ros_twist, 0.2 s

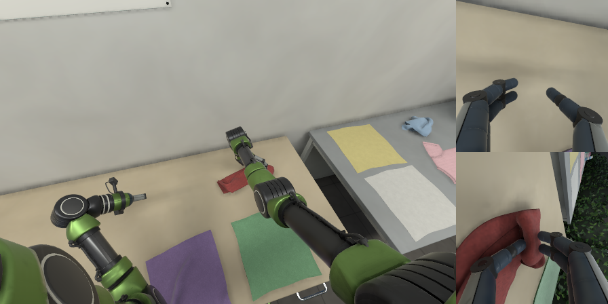R 611 -167 818, -30 -76 -57, -21 -53 82, 19, tips 0 -18 144, 12 18 146, -12 17 146. L 419 371 900, 46 0 -89, 22 -97 12, 45, tips 0 32 146, 12 -31 147, -12 -31 146. Base. Head 0 52. Camera 109 1 1598, 62 0 -78, 0 -100 0

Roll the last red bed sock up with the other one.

right_twist: {linear: {x: -0.001, y: 0.005, z: 0.004}, angular: {x: 0.05, y: -0.03, z: 0.00}}
right_gripper: {position: 0.031}
right_thumb: {thumb_x: 0.000, thumb_y: 0.000, thumb_z: 0.000}
right_index: {index_x: 0.000, index_y: 0.000, index_z: 0.000}
right_middle: {middle_x: 0.000, middle_y: 0.000, middle_z: 0.000}
left_twist: {linear: {x: 0.000, y: 0.000, z: 0.000}, angular: {x: 0.00, y: 0.00, z: 0.00}}
left_gripper: {position: 0.045}
left_thumb: {thumb_x: 0.000, thumb_y: 0.000, thumb_z: 0.000}
left_index: {index_x: 0.000, index_y: 0.000, index_z: 0.000}
left_middle: {middle_x: 0.000, middle_y: 0.000, middle_z: 0.000}
cmd_vel: {linear: {x: 0.000, y: 0.000}, angular: {z: 0.00}}
head: {pan: 0.00, tilt: 0.00}
